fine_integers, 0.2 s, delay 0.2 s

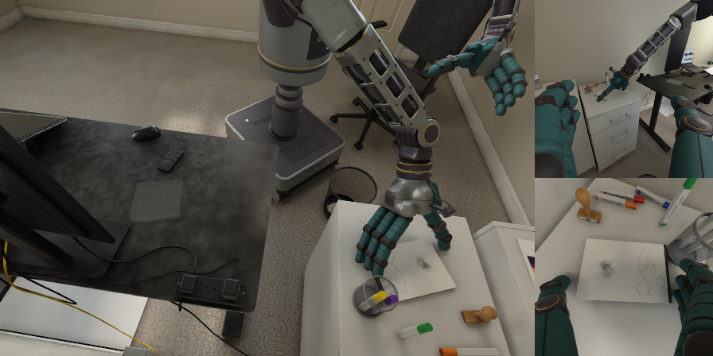R 952 -373 749, 55 -29 -78, -37 -92 8, 202, tips 0 -131 225, 37 126 229, 0 126 230, -37 129 228. L 721 95 994, 26 -96 -7, -97 -26 1, 202, tips 0 120 232, 37 -117 234, 0 -117 234, -37 -117 234. Camera 917 -891 1494, -45 38 -81, 60 80 4
95196,-37304,74941,27460,-4951,9366,20170,0,-13146,22477,3685,12618,22933,0,12580,22954,-3685,12937,22754,72117,9459,99432,14617,-11116,13526,20170,0,11957,23179,3685,-11690,23447,0,-11690,23447,-3685,-11690,23447

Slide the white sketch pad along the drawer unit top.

95150,-37381,75199,27318,-4833,9262,19614,0,-11328,23177,3685,10999,23478,0,11117,23498,-3685,10775,23487,72158,9457,99418,14616,-11124,13530,20170,0,11957,23179,3685,-11691,23447,0,-11690,23447,-3685,-11690,23447
